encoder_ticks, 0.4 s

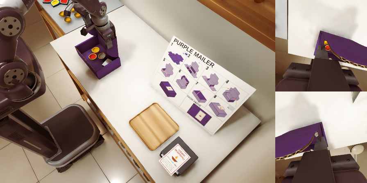R joints -12 30 25 94 -4 26 21, 474 -110 198, 9 -1 -100, -9 -100 1, 2. L joints -14 29 27 92 -4 27 23, 476 96 199, 10 1 -99, 9 -100 0, 2. Torso joints 812. Base. Camera 167 -734 917, 30 39 -87, 78 -62 -1
1913,2390,2332,3114,1998,2345,2284,2,1894,2381,2355,3090,2001,2351,2305,2,812,0,0,2048

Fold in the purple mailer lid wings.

1910,2312,2403,3248,1978,2092,2365,0,1893,2305,2423,3226,2070,2098,2292,0,812,0,0,2048
